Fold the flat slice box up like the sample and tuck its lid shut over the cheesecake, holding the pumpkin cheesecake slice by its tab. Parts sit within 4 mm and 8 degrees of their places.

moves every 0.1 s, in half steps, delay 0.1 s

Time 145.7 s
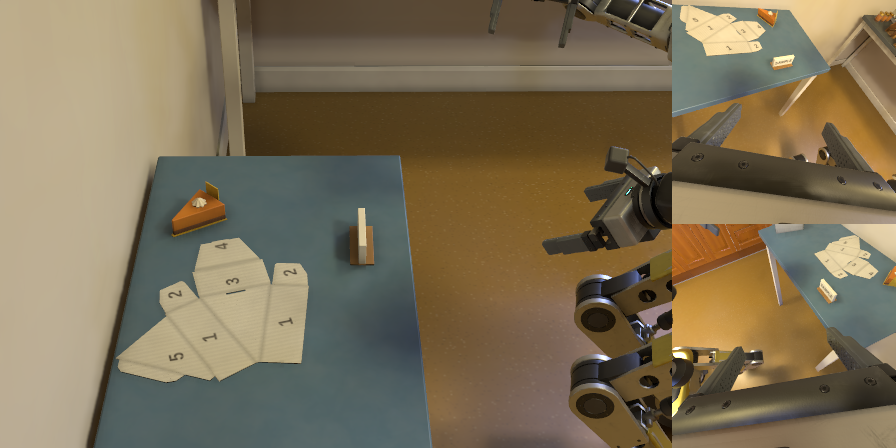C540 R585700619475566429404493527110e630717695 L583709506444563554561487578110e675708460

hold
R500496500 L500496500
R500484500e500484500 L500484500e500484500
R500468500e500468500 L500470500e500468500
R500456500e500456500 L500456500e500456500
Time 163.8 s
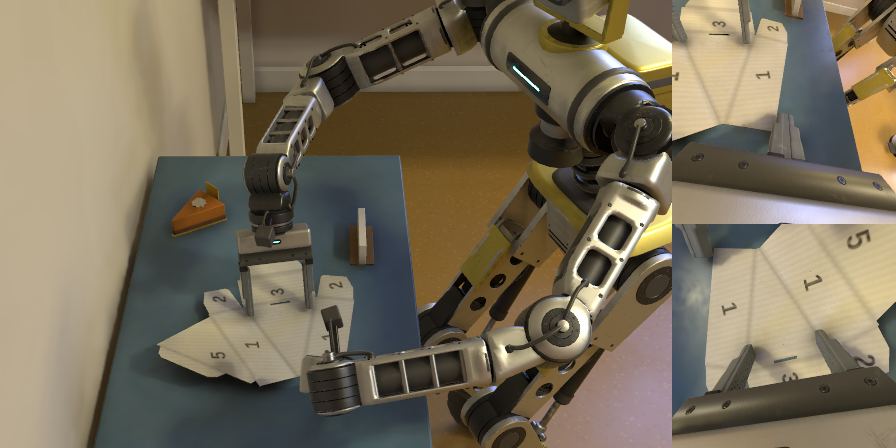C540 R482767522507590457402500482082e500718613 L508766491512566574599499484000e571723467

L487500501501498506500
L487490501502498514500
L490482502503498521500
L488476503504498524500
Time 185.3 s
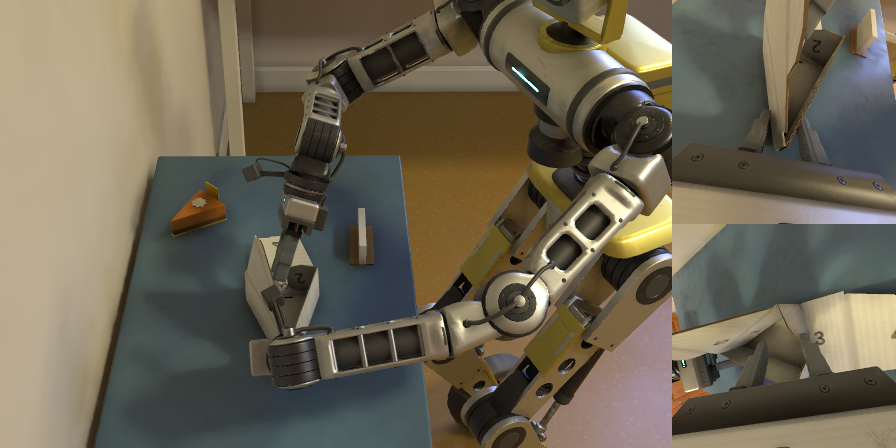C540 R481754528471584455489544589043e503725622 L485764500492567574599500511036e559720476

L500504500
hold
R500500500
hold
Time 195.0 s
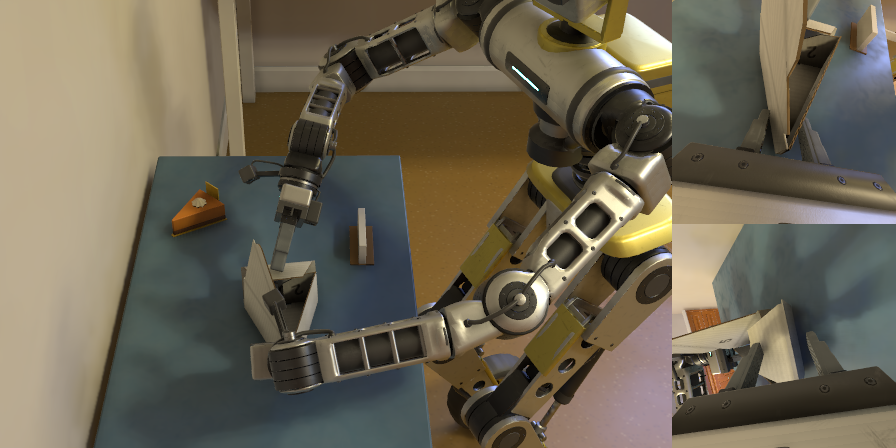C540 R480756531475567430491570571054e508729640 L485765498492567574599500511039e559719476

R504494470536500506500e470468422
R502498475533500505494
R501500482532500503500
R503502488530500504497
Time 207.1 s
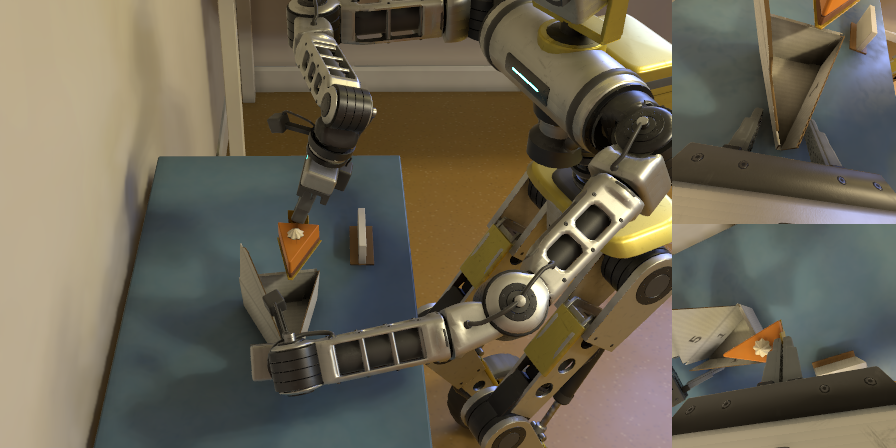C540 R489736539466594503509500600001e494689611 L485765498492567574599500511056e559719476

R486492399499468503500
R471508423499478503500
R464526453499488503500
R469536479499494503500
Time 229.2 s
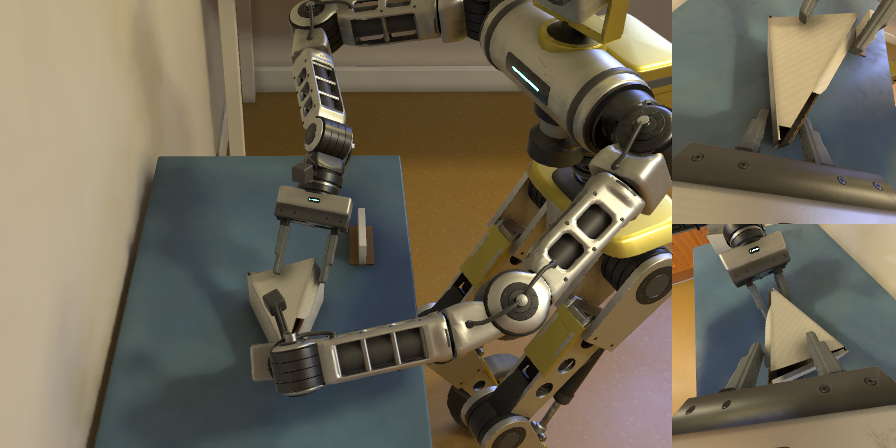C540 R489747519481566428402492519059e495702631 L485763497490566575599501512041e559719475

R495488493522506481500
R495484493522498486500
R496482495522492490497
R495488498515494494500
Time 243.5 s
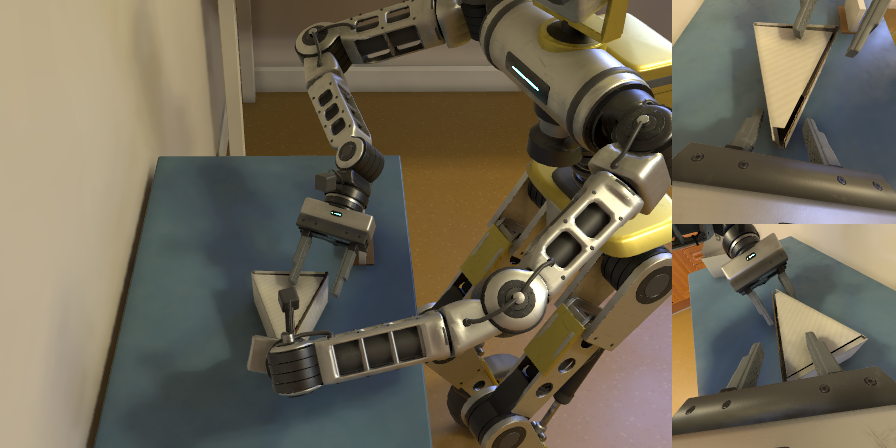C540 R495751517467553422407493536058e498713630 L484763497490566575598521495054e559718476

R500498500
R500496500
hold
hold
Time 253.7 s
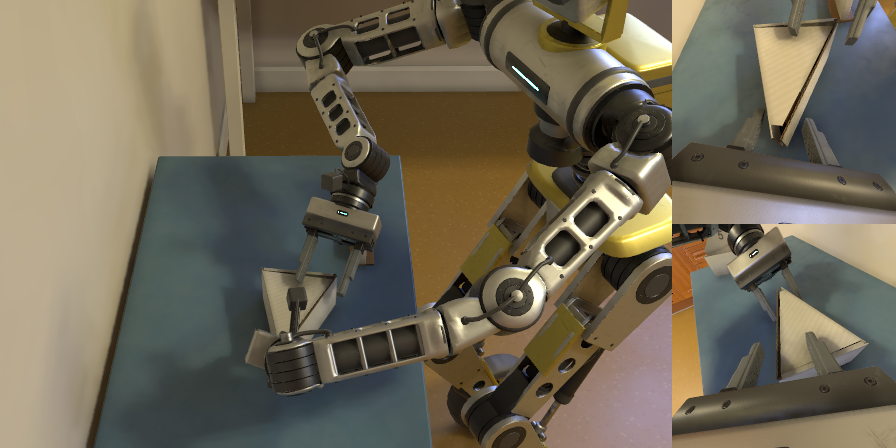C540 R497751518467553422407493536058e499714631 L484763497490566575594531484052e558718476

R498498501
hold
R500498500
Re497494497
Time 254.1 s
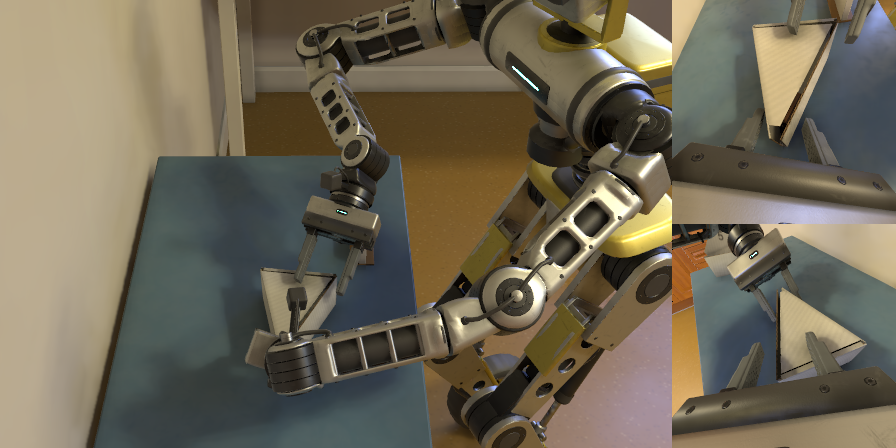C540 R497751518467553422407493536058e499714631 L484763497490566575594531484052e558718476

hold
hold
hold
hold
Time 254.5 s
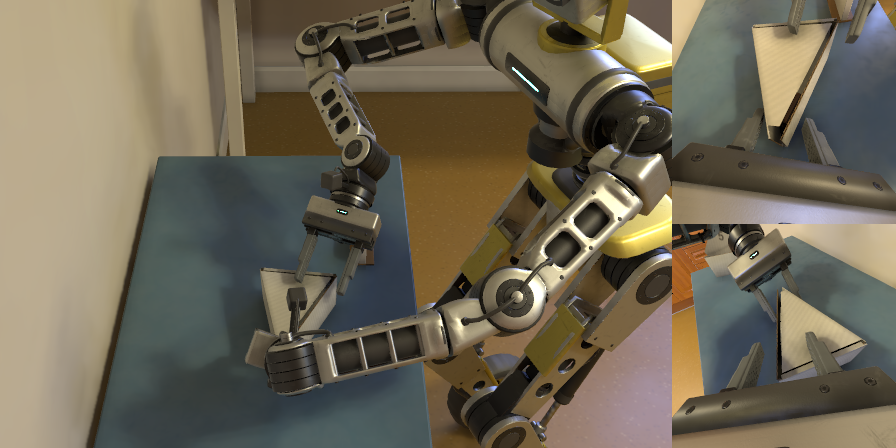C540 R497751518467553422407493536058e498713631 L484763497490566575594531484052e558718476

R499502498
R499504498
R500506500
hold
hold
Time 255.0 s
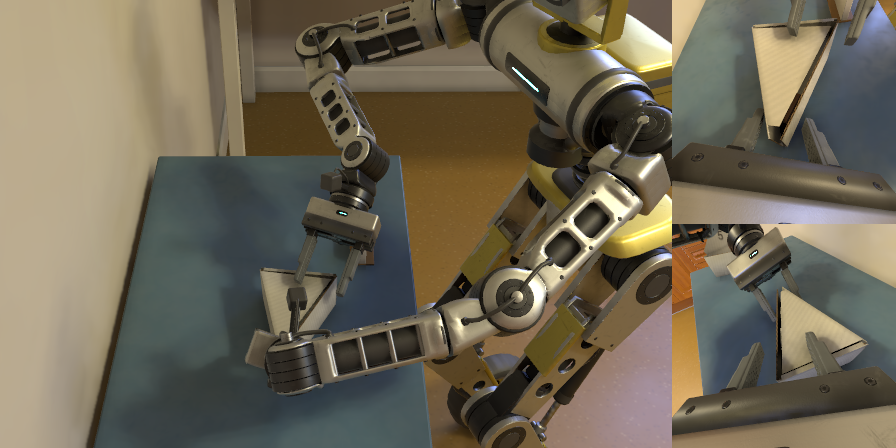C540 R497751518467553422407493536058e499714630 L484763497490566575594531484052e558718476

hold
hold
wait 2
R500498500
hold
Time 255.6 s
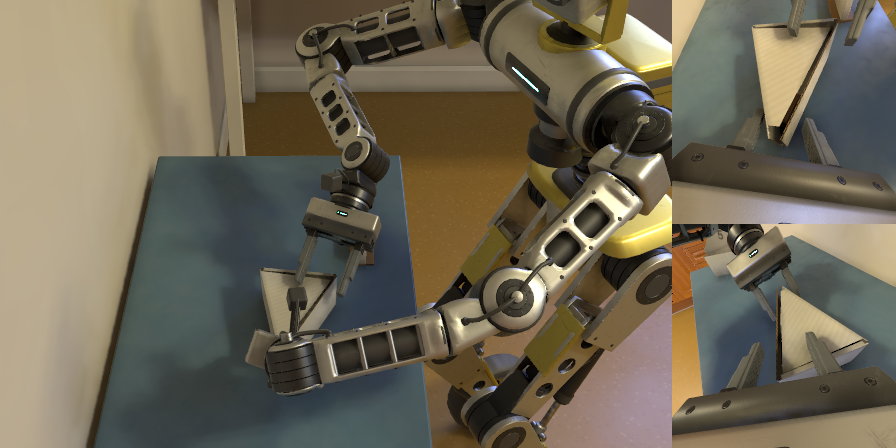C540 R497752518467553422407493536058e499714631 L484763497490566575594531484052e558718476

hold
hold
R498498501
R500496500
R500496500
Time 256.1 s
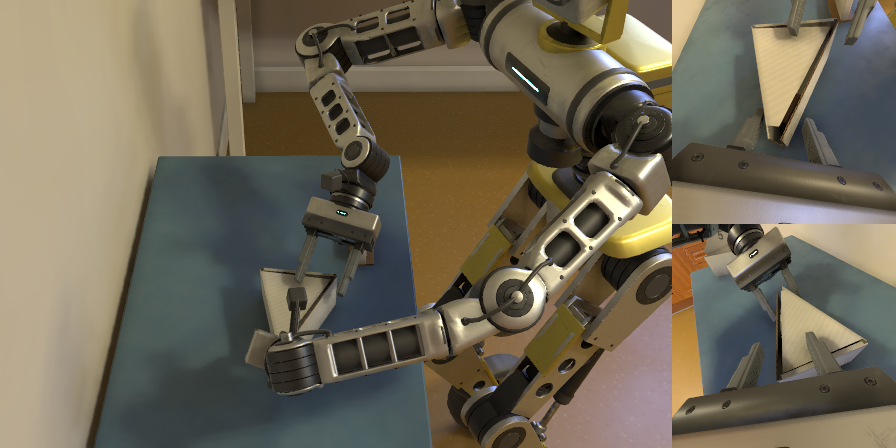C540 R497751518467553422407493536058e498714631 L484763497490566575594531484052e558718476

hold
hold
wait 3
R500498500
hold
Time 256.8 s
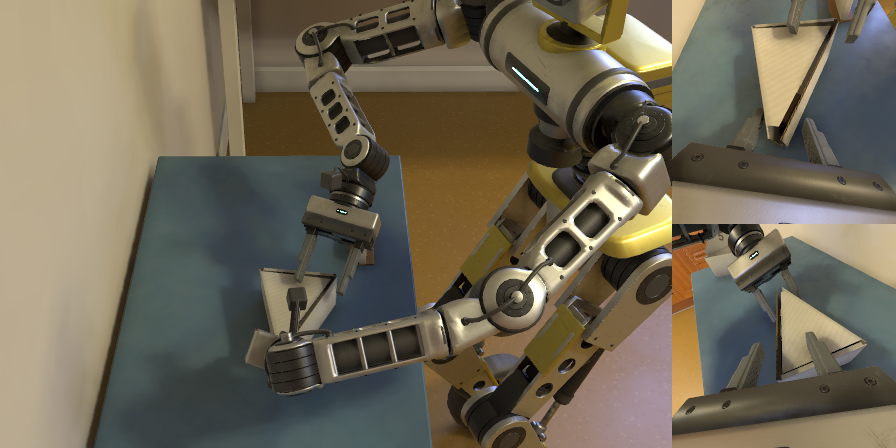C540 R497751518467553422407493536058e498713631 L484763497490566575594531484052e558718476

hold
hold
hold
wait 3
R495496498504502494500
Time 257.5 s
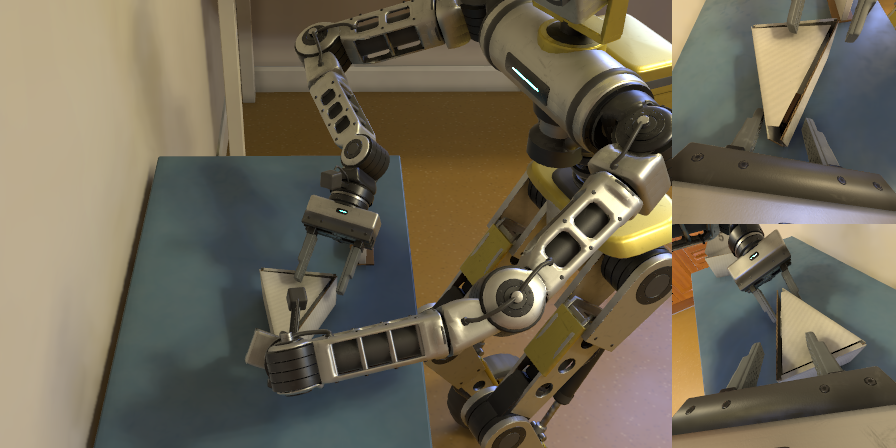C540 R497751518467553422407493536058e498713631 L484763497490566575594531484052e558718476

R492492497508504488500
R490488498509506485500
R492488497509506485500
R490488498511506484500
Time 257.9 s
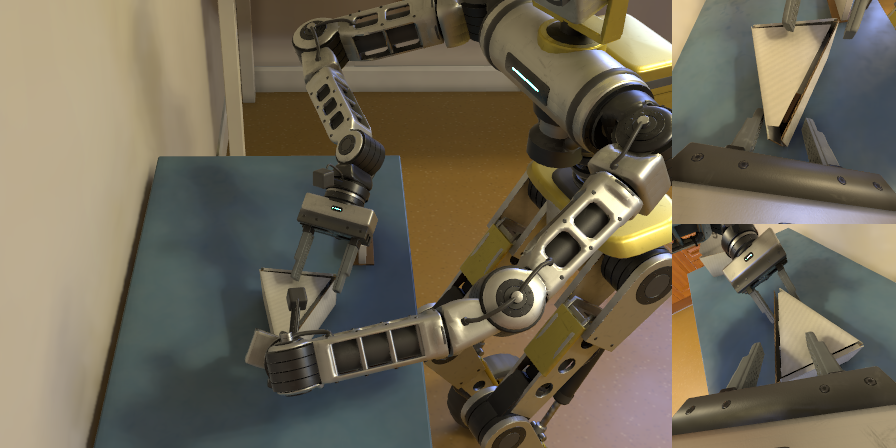C540 R495749518468559425407498538058e497710629 L484763497490566575594531484052e558718476

R490488498511504484500
R490488498509504485500
R492488497509504485500e493468488
R496492500507504490500
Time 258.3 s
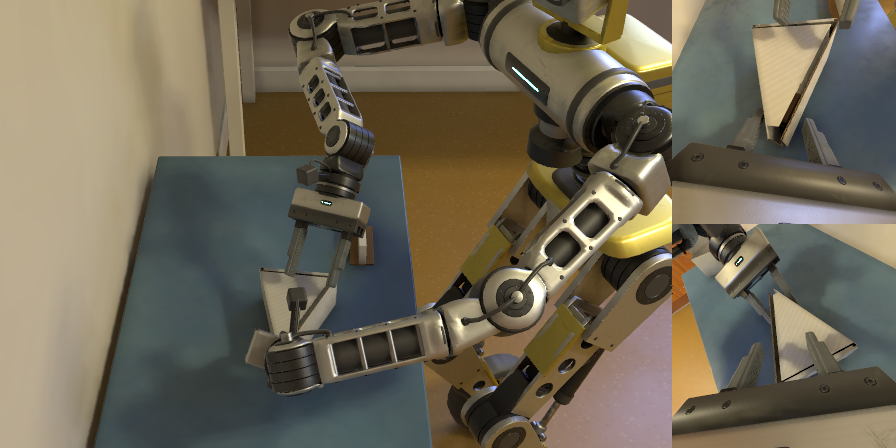C540 R493746517474568431409507542058e495702625 L484763497490566575594531484052e558718476

hold
hold
hold
hold
hold
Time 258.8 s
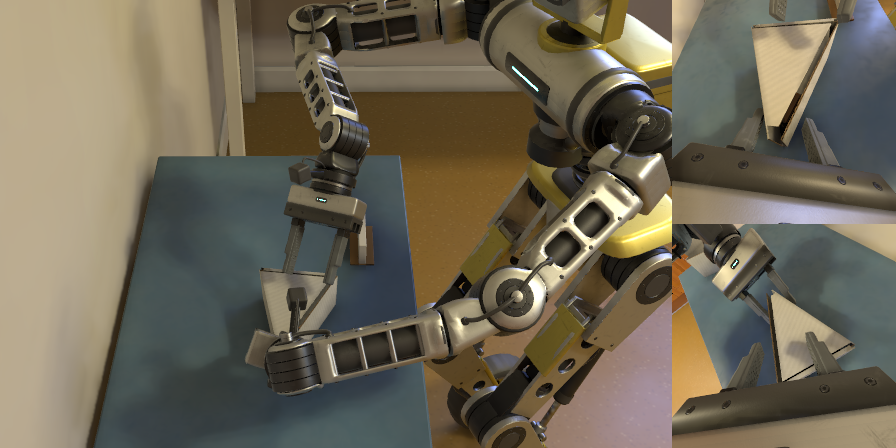C540 R493746517475570433410508543058e495701625 L484763497490566575594531484052e558718476

hold
hold
hold
hold
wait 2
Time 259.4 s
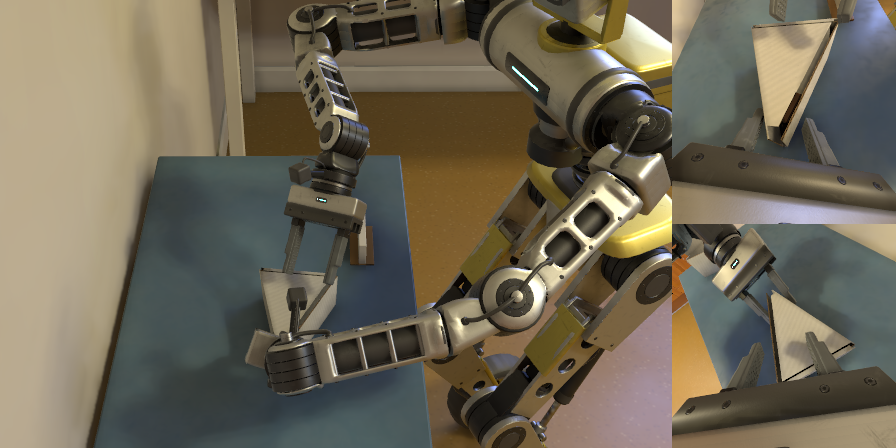C540 R493746517475570433410508543058e495701625 L484763497490566575594531484052e558718476

hold
hold
hold
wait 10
R495496498500500485500
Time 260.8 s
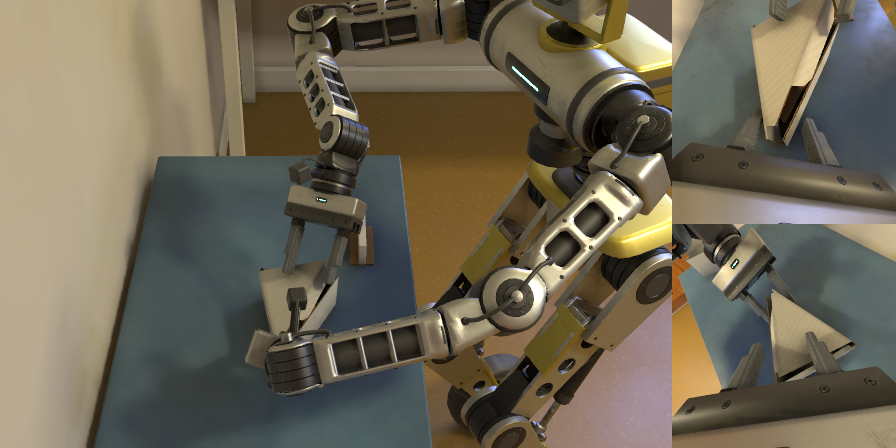C540 R493746517475570433410508543058e495701625 L484763497490566575594531484052e558718476

R492490497500502471500
R488484499501504467500
R491484500500504465500
R490484498500504465500
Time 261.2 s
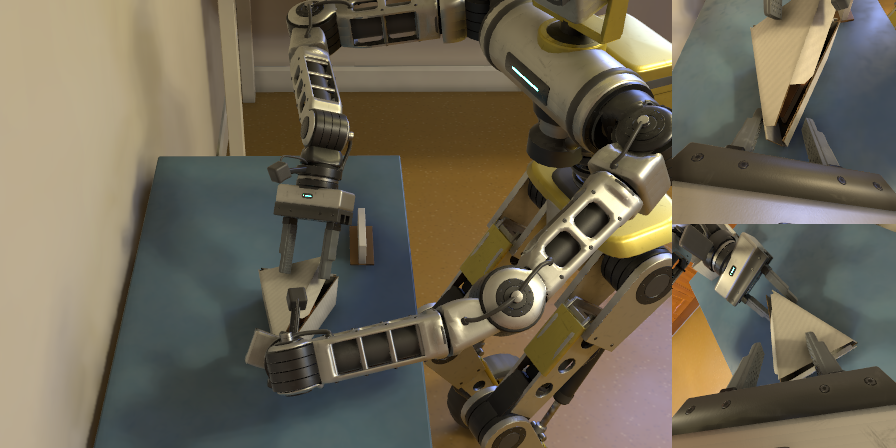C540 R491743517487574434414525545058e494699625 L484763497490566575594531484052e558718476

R490484498501504467500
R490486498502502469500
R488488497502502471500 L500500500500500500497
R486488498503502472500 L500500500500500500496
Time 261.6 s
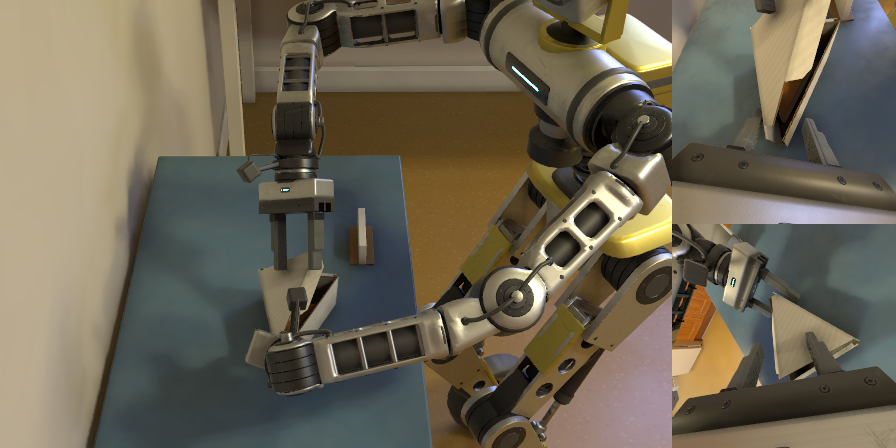C540 R489740516504575434424545547058e494699625 L484763497490566575594531484050e558718476

R488488497506500473500
R488488497506500473500 L500500500500500500497
R489488500504504474497
R501478522494512481500 L500500500500500500497
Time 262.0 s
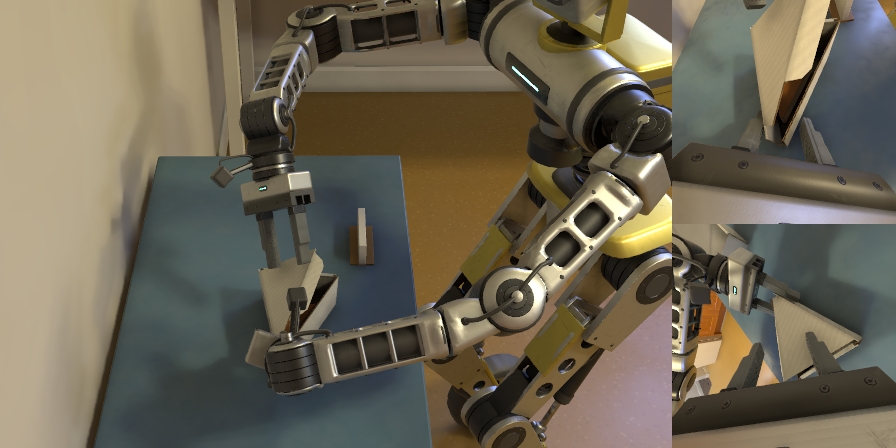C540 R486738516519575437435557549058e494700621 L484763497490566575594531484045e558718476

R513468545487520490497
R523466558484526494500 L501498502500500500497
R528468553482526495497
R534474546482526495500
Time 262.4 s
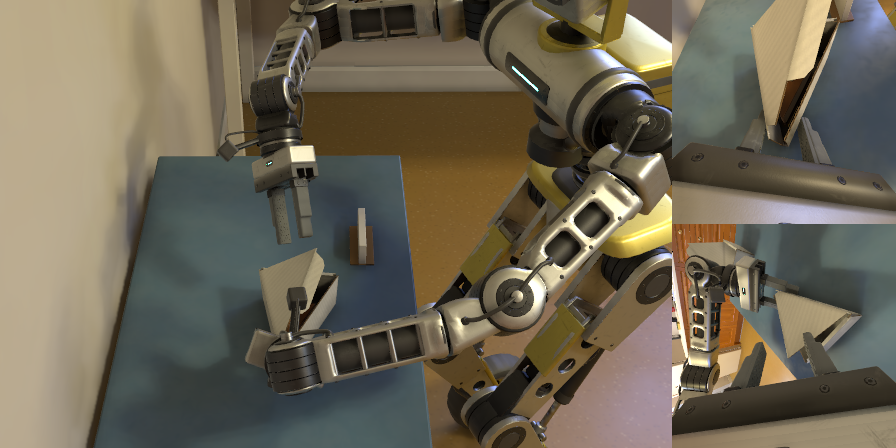C540 R489731525514568428447567552048e495700633 L484763497490566575594531484040e558718476

R537480540482526495497e519492573
R538492531484526494500
R534500522484526494497
R524512509484524494500
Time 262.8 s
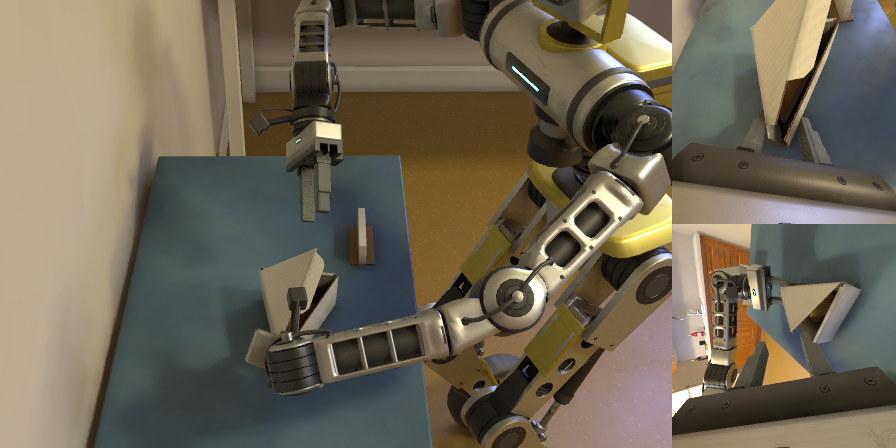C540 R497728533501558418460575553042e499699648 L484763497490566575594531484040e558718476

R512518497487518495497
R504516494492510497500
R501506497497504499497
hold
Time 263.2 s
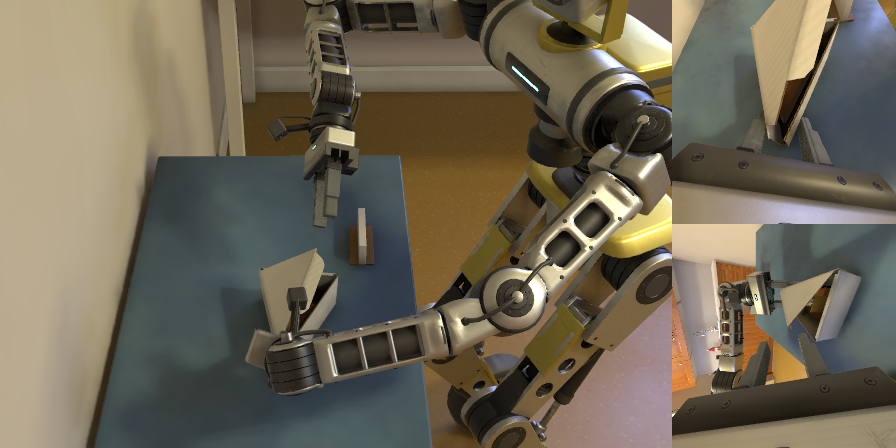C540 R499731533493551414468580550036e501704652 L484763497490566575594531484040e558718476

R500500500500500500497
hold
R498500501500500500497
hold
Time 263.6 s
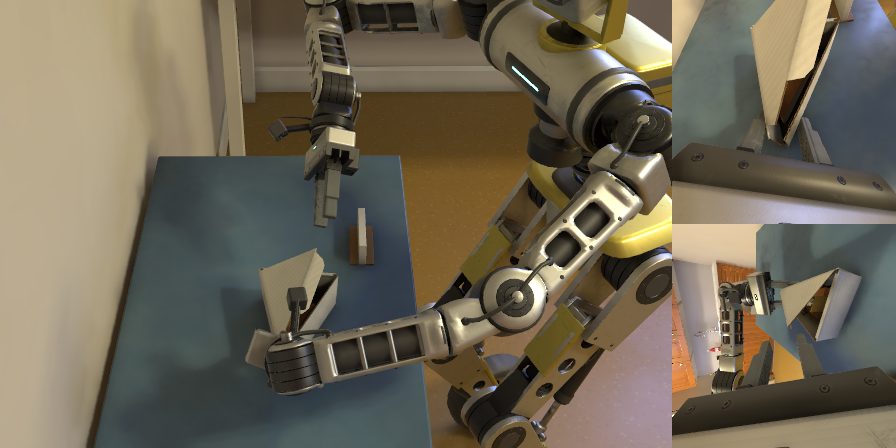C540 R499731533493551414468580550030e502704652 L484763497490566575594531484040e558718476

R500500500500500500494
R502510495501498508500
R505522487500496520500
R506532480499494527500
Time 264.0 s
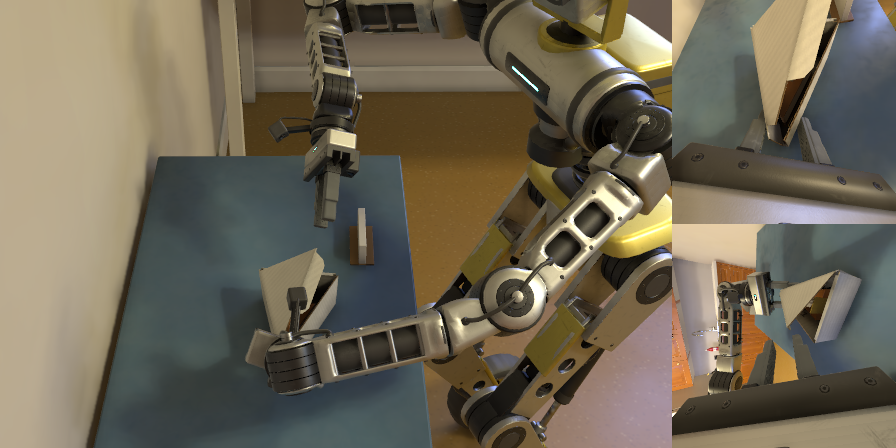C540 R499732532492551414464579550024e502705652 L484763497490566575594531484040e558718476

R506536473500494529500
R498534466499496522500e495526465
R490526458500498509497
R486518458
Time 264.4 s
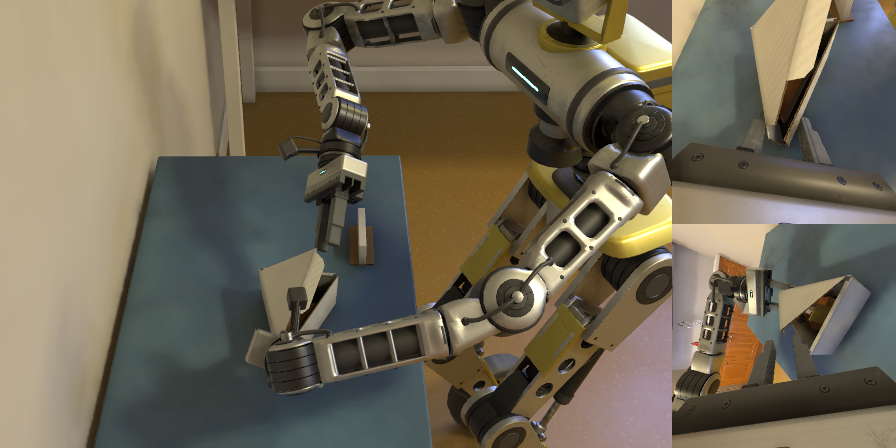C540 R499739526487548414449572548024e501711646 L484763497490566575594531484040e558718476

R487514466500500500500
R491510480
R496504491
hold
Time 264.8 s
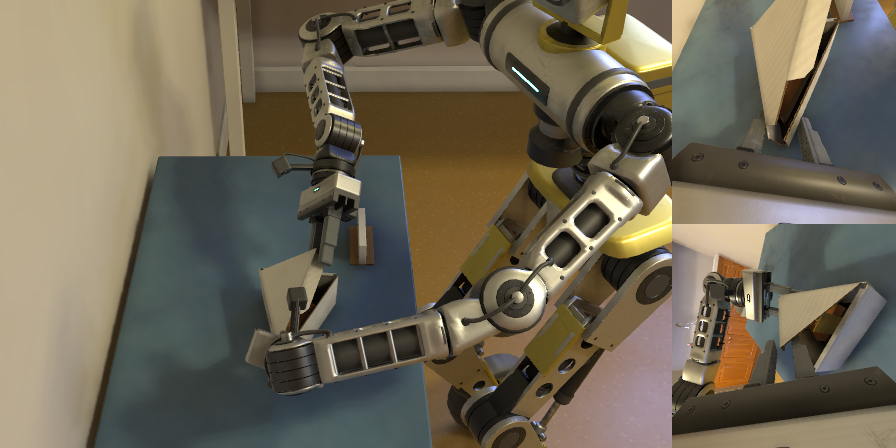C540 R497742519487548414449572548021e500713639 L484763497490566575594531484040e558718476

hold
R501498502500500500494
hold
R500500500500500500495
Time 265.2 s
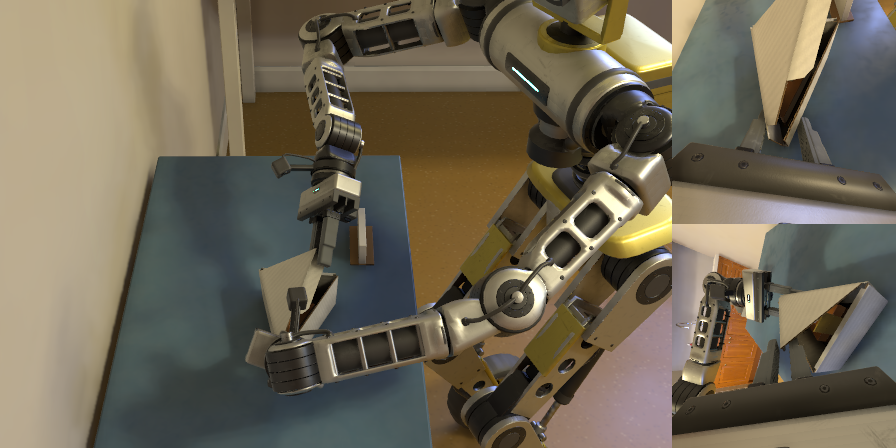C540 R497742519487548414449572548015e500713639 L484763497490566575594531484040e558718476

hold
R500500500500500500497
hold
R500500500500500500497
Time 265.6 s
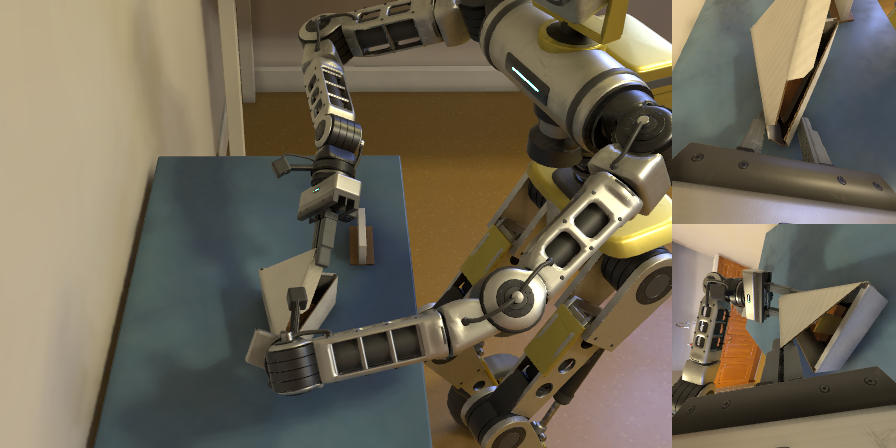C540 R497742519487548414449572548003e500713639 L484763497490566575594531484039e558718476

R502498499497504493500
R502498499494508481500
R501498497492512473500
R501498497492512471500
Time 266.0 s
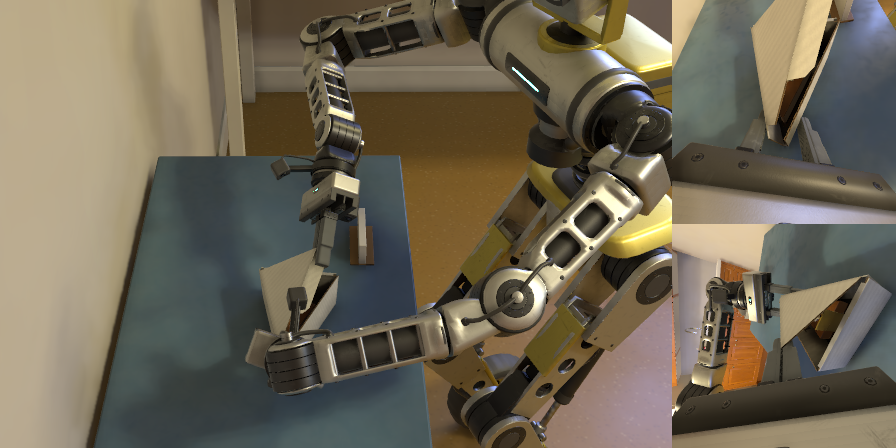C540 R497741519488547412458577547001e500714639 L484763497490566575594531484039e558718476

R501498497490512472500
R501498497490512472500
R501496497491512469500 L500500500500500500497
R501496497491512469500e508514503 L500500500500500500496
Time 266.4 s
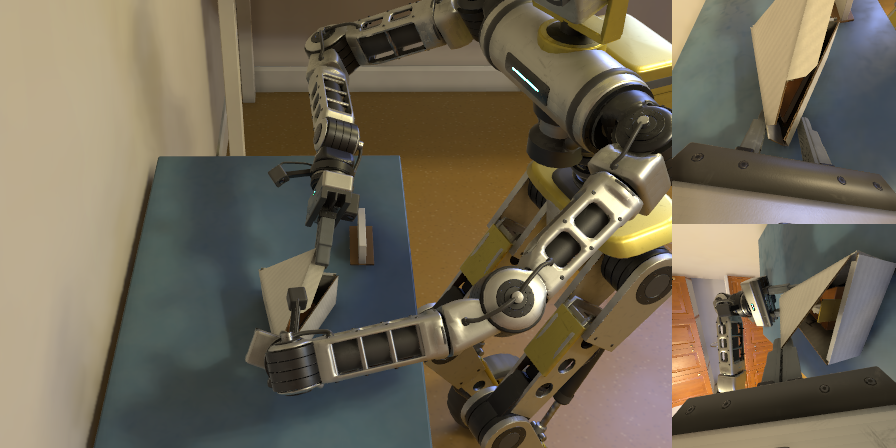C540 R498740519489542410483589543001e503720640 L484763497490566575594531485038e558718476

R499496498490514472500 L500500500
R499496498490514472500
R497496499493510479500
R497498499 L500500500500500500496
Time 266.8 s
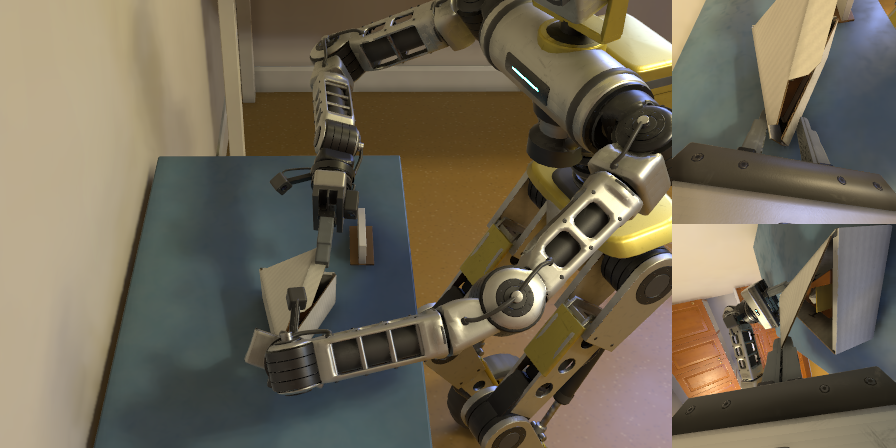C540 R498739518490538408503593538001e505723641 L484763497490566575594531485037e558718476

R498502501502498505500 L500500500500500500509
R498504501506492519500 L500500500500500500497
R498506501510490528500
R496506502511488530521e487476495
